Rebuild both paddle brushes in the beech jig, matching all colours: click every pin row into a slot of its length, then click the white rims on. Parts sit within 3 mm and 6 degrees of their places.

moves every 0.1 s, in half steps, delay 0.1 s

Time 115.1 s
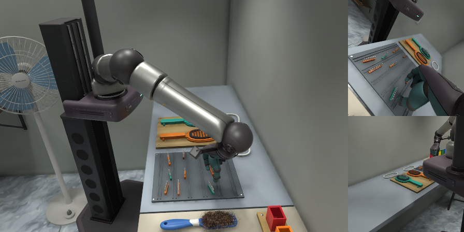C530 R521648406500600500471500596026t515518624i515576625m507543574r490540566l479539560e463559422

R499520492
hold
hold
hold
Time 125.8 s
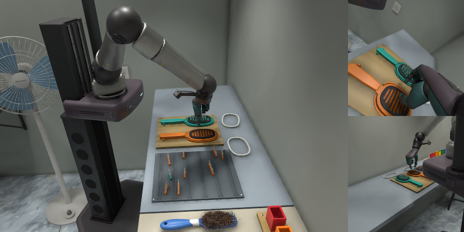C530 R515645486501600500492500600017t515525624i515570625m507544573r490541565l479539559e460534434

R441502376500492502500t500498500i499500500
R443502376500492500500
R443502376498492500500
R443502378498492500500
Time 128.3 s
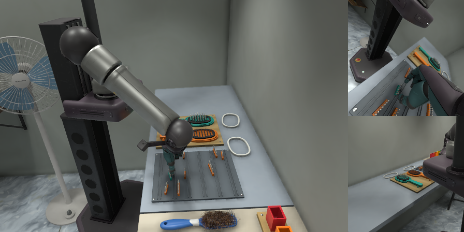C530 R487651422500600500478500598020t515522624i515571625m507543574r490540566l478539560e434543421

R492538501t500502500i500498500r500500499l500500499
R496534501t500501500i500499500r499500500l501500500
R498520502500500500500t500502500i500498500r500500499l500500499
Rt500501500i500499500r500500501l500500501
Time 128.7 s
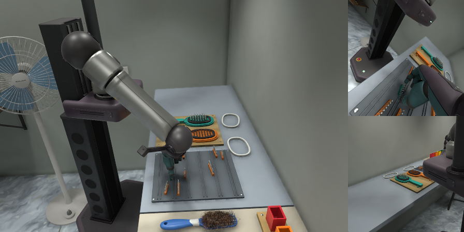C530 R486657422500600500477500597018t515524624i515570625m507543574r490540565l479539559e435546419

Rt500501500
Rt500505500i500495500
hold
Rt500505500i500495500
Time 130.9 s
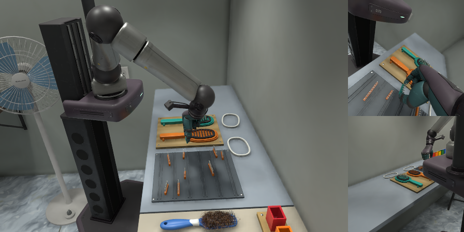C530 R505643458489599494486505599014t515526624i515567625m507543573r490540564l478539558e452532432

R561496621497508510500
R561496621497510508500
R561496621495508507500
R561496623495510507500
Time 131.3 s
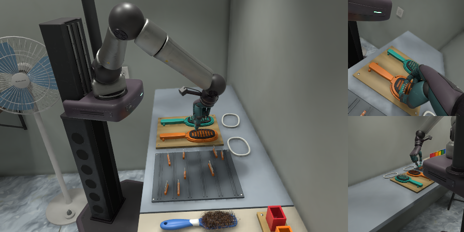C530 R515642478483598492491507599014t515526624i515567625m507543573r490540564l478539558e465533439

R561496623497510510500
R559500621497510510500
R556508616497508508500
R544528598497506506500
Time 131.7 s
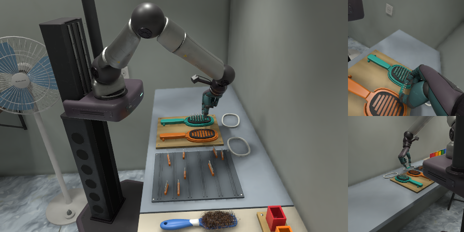C530 R525642499477597490496509599014t515526624i515567625m507543573r490540564l478539558e479535449

R528546576
R512552546
R501546522
R497530506
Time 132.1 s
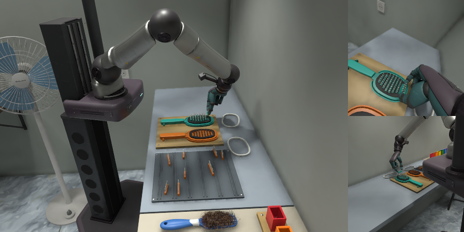C530 R531648513474596489498511599014t515526624i515567625m507543573r490540564l478539558e490541456

hold
R496504498
hold
hold
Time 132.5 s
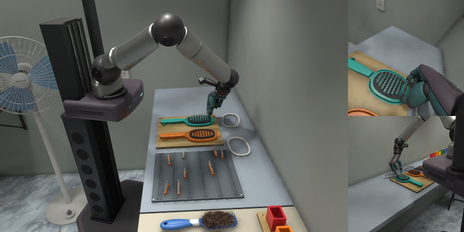C530 R531652514474596489499511599014t515526624i515567625m507543573r490540564l478539558e492543457

R498498500
hold
hold
R498498498
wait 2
R500502500
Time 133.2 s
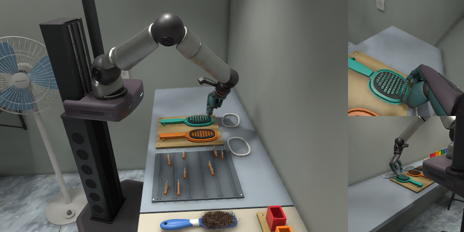C530 R531652514474596489499511599014t515526624i515567625m507543573r490540564l478539558e491543456

R502504502
R503506504
R503506504501500496500
R498504502506500485500
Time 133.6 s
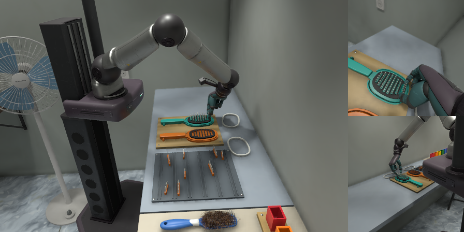C530 R532653515474596489499511599014t515526624i515567625m507543573r490540564l478539558e492544457

R488504496512498471500
R483504492517498462500
R481504491517498460500
R487502494512500469500
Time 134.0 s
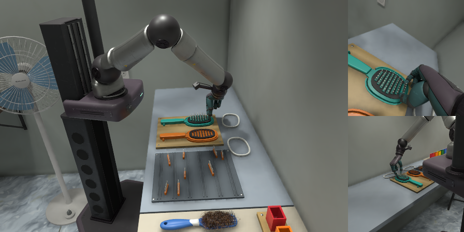C530 R531654514490599496499504600014t515526624i515567625m507543573r490540564l478539558e488543451

Rt500502500m500500499
hold
hold
hold
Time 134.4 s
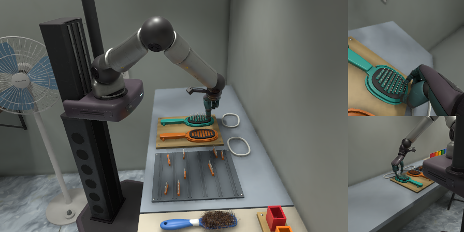C530 R531654514500600500499500600013t515526624i515567625m507543572r490540564l478539558e483544445

R496500499t501506499i501495499r500501499
R498502500t501511498i502490498m500500498r500501498l501501498
R498512500t501515496i502486496m500500497r500500497
R498518500m500500497r500500497l501501497
R498518500m500500497r500500497
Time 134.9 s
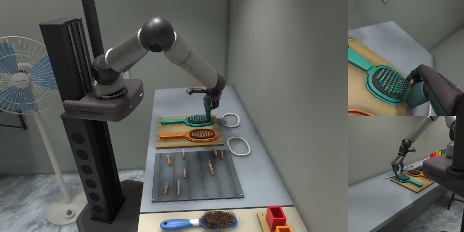C530 R531655514500600500499500600011t515528624i515566625m507543570r490541562l479540556e484544445

Ri502487497m500500497r500500497l500500498
Rt502513497i502488497m500500497l500500498
Rt501507499i501494499m500500497r499501498l500500498
hold
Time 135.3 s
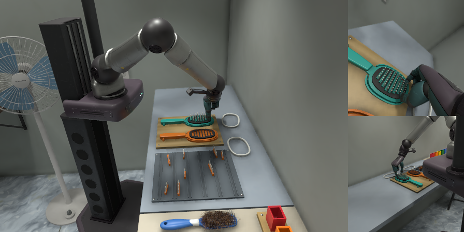C530 R531655514500600500499500600011t515528624i515566625m507543566r491540559l479540554e484545445

Rt501506499i501494499m500501501r499501500l500501500
R496508498t500503500i500497500m500500501r500500501l500500501
R496502498t500501500i500499500r501499500
R496496498t500498500i500502500l500499500
R498494500t500497500i500503500
R498482500
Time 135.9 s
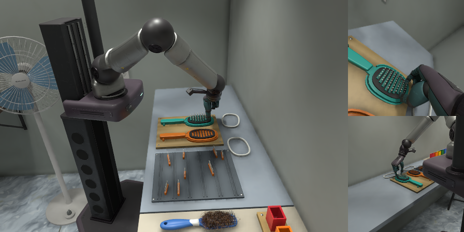C530 R530655514500600500499500600014t515526624i515568625m507543566r491540559l478540554e484544445

R498464500
R490446485t500498500m500500503r500500502l501500502
R477436459i500501500m500500505r499500504
R463444429500502500500m499500506r499499504
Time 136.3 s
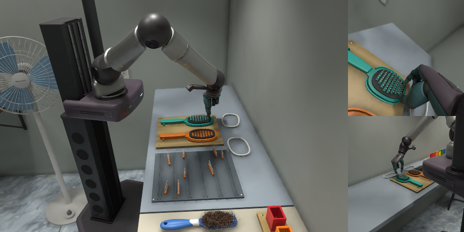C530 R530651514500600500499500600017t515524624i515569625m507543567r491540559l478540554e481541445

R452464403i500501500m499500502l500500502
R446484388500504500500m500500502r500500502
R442496384m500500502r500500502l500500502
R443502382500504500500r500500502l500500502
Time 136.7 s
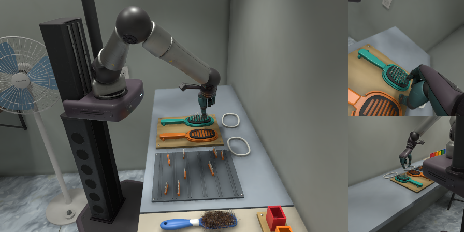C530 R522643497500600500501500600019t515523624i515571625m506543572r490540563l478540556e468535438

R440504383m500500502r500500502
R443504382500504502500l500500502
R441504381500504502500r500501501
R443504382m500501501
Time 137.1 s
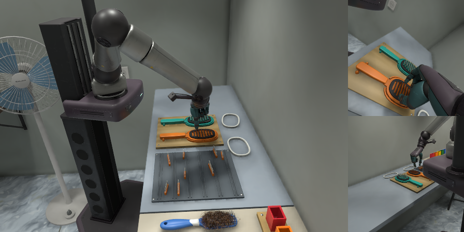C530 R513644477500600500503500600019t515523624i515571625m507543574r490540565l478540559e453535431

R442506384500504500500l501499501
R445510392
R452520405
R463528429
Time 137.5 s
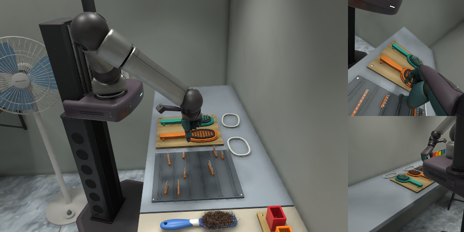C530 R503645458500600501505499600019t515523624i515571625m507544574r490540566l479539560e441536426

R477536457
R488532480
hold
hold
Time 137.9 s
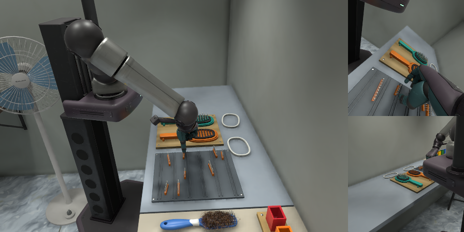C530 R500651450500600501505499600019t515523624i515571625m507544575r490540566l479539560e437539423

hold
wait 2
R496514503500502500500
R494530503500504500500
R494538503t500501500m500500499l500500499
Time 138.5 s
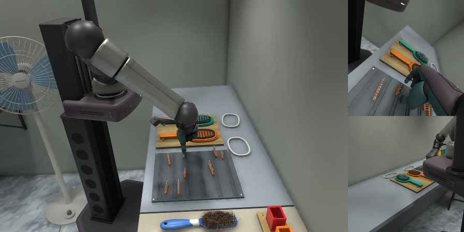C530 R500652450500600500505500600019t515523624i515571625m507544575r490540566l479539560e438540423

R496532503t501500500i500501500m499500500
R498520502t500501500i500499500m500500499
Rm500500499r500500499
Rt500501500m500500498l500501499
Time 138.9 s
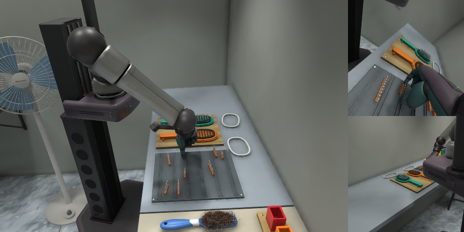C530 R499657450500600500507500600019t515523624i515571625m506544574r490540566l479539559e439544421

Rt500504500i500497500m500500501r500500501l500500501
Rt500504500i500496500r500500501l500500501
Rt500504500
Rt500504500i500496500
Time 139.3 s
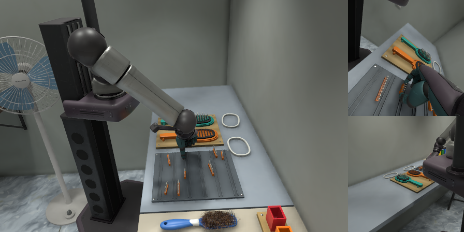C530 R499658450500600500507500600014t515527624i515568625m506544574r490540566l479539560e439544421

Rt500501500i500499500l500500499
Rm500500499r500500499
Rm500500498r500500498
Rt500502500i500497500l501500499
hold
hold
Rt500502499i500498499
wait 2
R500480502
R501460508498500502500
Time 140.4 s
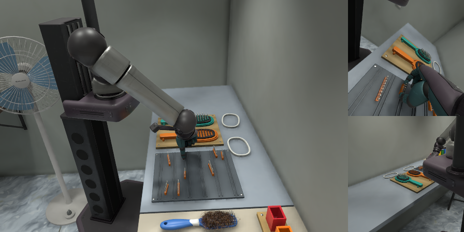C530 R499658450500600500507500600013t515527624i515567625m506544572r490540564l479539558e439544421

R512442530497498508500
R523440557494496517500
R539450586493494523500
R545466603490494527500
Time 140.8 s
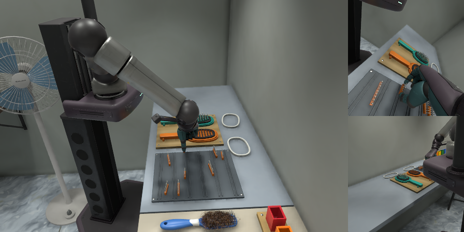C530 R501650454496600499506501600013t515527624i515567625m506544572r490540564l479539558e441538425

R550482613490494527500
R548496613490496527500
R539510604491496521500
R525522586494498515500
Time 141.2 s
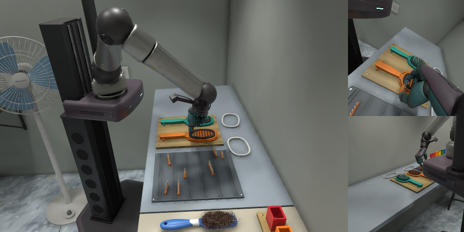C530 R508646471480598493502508600013t515527624i515567625m506544572r490540564l479539558e459534434

R511530556
R500532528
R497522510
hold
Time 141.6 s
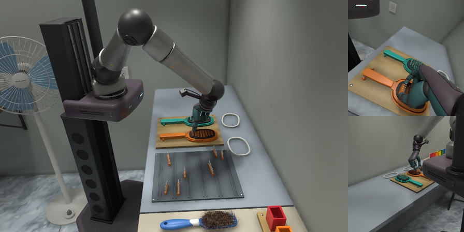C530 R511650483474596490500511599013t515527624i515567625m506544572r490540564l479539558e470537438

hold
R498500500
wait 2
R500502502
R503504506
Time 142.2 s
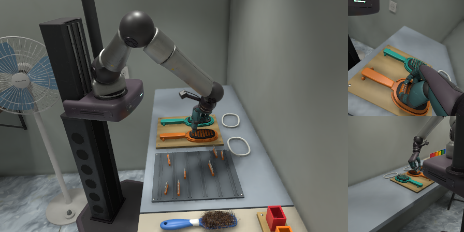C530 R511652483474596490500510599013t515527624i515567625m506544572r490540564l479539558e470538438

R505506509
R505506507500498498500
R498504502506498485500
R490504497512498471500
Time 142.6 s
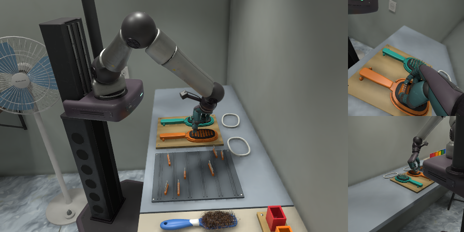C530 R512653484474596490500510599013t515527624i515567625m506544572r490540564l479539558e471539438

R483504494515498460500
R481504493516498458500
R487504494512498469500
hold
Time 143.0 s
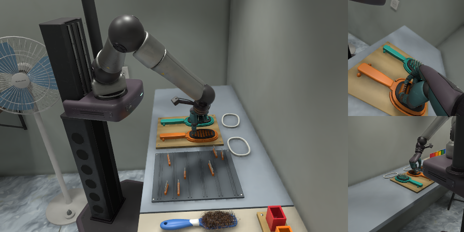C530 R511654483493600497500503600013t515527624i515567625m506544572r490540564l479539558e462540431

hold
hold
hold
hold
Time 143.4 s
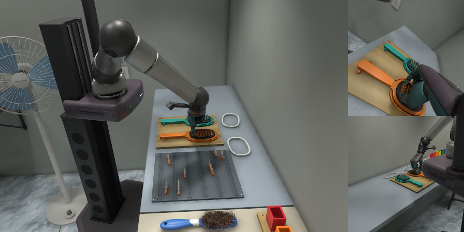C530 R511654483500600500500500600013t515527624i515567625m506544572r490540564l479539558e458541428

Rt500506499i501494499m500500499l500501499
R498504502t501511498i502490498m500500497r500501498l500501498
R498512502t501515496i502486496r500500497l500500497
R498520502i502486496m500500497r500500497l500500498
R498518500m500500497r500500497l501501498
R498514500t501513497i501488497m500500497r500500497l501501498
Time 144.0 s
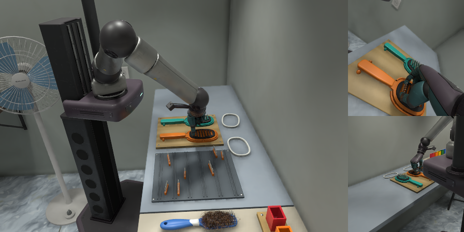C530 R511655483500600500500500600011t515528624i516566625m507544570r490541562l479540556e458542428

Rt501509498i501492498m500500497l500501498
Rt501507499i500494499m500501498r500501498
hold
Rm500500501r499501501l500500501
R498510500t501504499i501497499r500500501
R498502500t500501500i501500500m500499500r500499500l501500500
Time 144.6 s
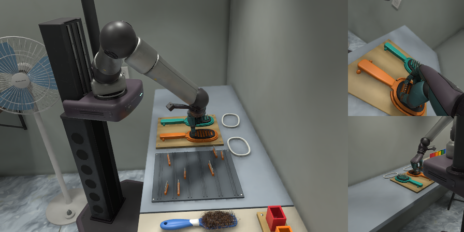C530 R510655483500600500500500600012t514528624i515566625m507544565r490541558l478541553e458542428

R498498500t500498500i500502500l500500499
R498494500t500497500i500503500m500500499
R498482500i500502500
R500462500t500496500i500503500
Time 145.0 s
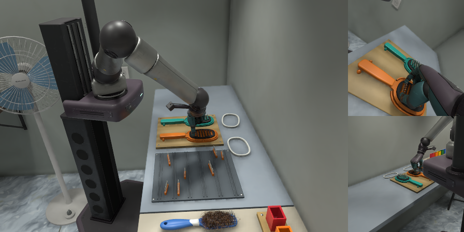C530 R510655483500600500500500600015t514526624i515569625m507544566r490541559l478541553e458542428

R512448481500502500500t501493500i500505500m500500504r500500503l501499502
R534446452500504500500m500500506r500500504l501498503
R559460421500506500500i500504500m500500506r500499504l501498503
R573478401500506500500i500502501m500500505r500499503l501499503
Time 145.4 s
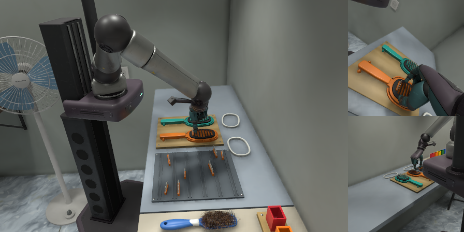C530 R514647479500600500501500600024t515520624i515574625m507544570r490540562l479539555e455538429

R579494391500506500500t500499501r500500502l500500502
R581502389500508500500r500500502l500500502
R576508395t500499500
R571514404498506500500r500500502l500500502
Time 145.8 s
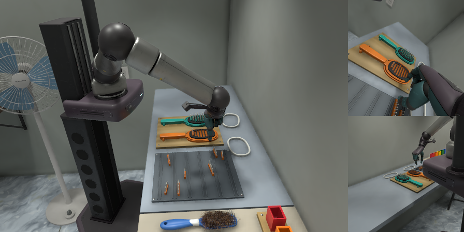C530 R527646460500600500505500600026t515518625i515576626m507543574r490540564l479539558e457543426

R554522424498504500500
R537528450
R519526474
R507516491
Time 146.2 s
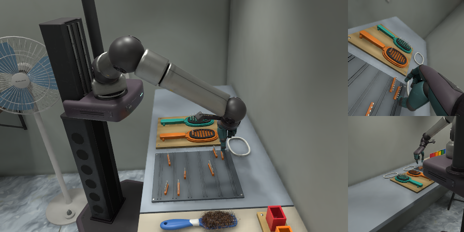C530 R536650448499600500507500600027t515518624i515576626m507543574r490540566l479539560e463552425

hold
hold
hold
R496514501
R494530501500498498500i500498499
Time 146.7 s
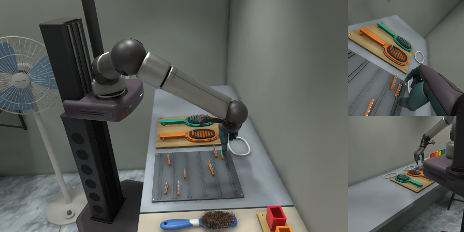C530 R537651447500600500507500600027t515518624i515576626m507543574r490540566l479539560e464554425

R492538501t500502500r500501499l500500499
R494534501t500500501i500499500r499500500l500501500
Rt500501500i500499500r500500499l500500499
Rt500501500m500500499r500500499
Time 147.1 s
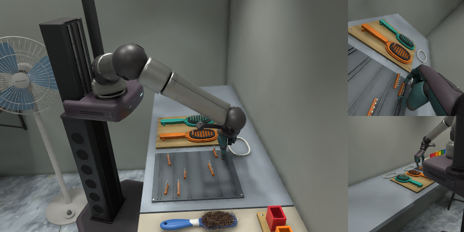C530 R536657447500600500507500600025t515518625i515574625m507543574r490540565l478539559e465557423

R500502502i499500500m500500501r500500501l501500500
Rt500505500i500496500r500500501
hold
Rt500505500i500496500
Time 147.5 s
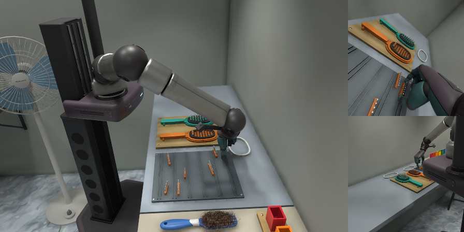C530 R536658447500600500506500600023t515520624i515573625m507543574r490540566l479539559e465557423

Rt500501500i500499500
Rm500500499r500500499
Rm500500498l500500499
Rt500502500i500498500r500500498
hold
Rl500500499
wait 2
R498476502
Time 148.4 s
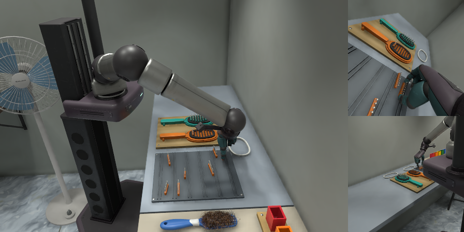C530 R536658447500600500507500600020t515522625i515572626m507543573r490540564l479539558e465557423

R495454507500500502500
R482438534497498510500
R463438566494496517500
R447454596491496523500
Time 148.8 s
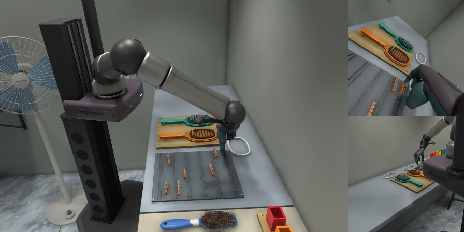C530 R535651450498600499506501600020t515522625i515572626m507543573r490540564l479539558e464553425

R439470611491496525500
R434486619490496527500
R434494619491494525500
R436506607493496521500
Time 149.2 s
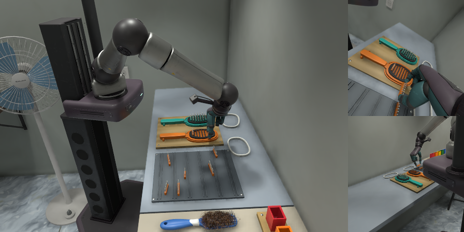C530 R524646468483598493503507600020t515522625i515572626m507543573r490540564l479539558e466542432

R442518589496496516500
R456530559497498510500
R470534532
R484526512500500502500
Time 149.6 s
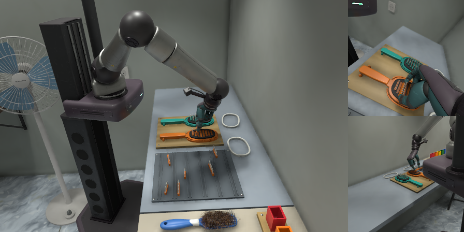C530 R516648481475596490500511599020t515522625i515572626m507543573r490540564l479539558e470538438

R492514503
hold
hold
hold
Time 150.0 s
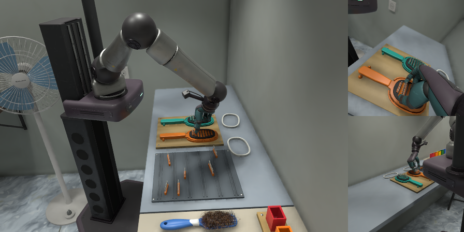C530 R514652483474596490500511599020t515522625i515572626m507543573r490540564l479539558e472539438

R502502502
R505504505
R507506507
R505506507501500496500
R498506504506500485500
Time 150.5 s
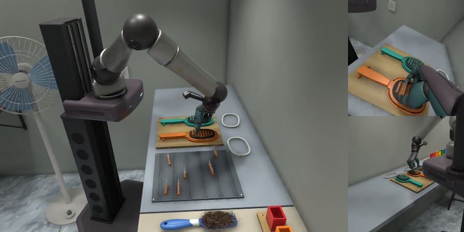C530 R515652483474596490500511599020t515522625i515572626m507543573r490540564l479539558e472540438

R490504499512498471500
R483504494515498462500
R481504491517498460500m500500499
R487504494512500469500
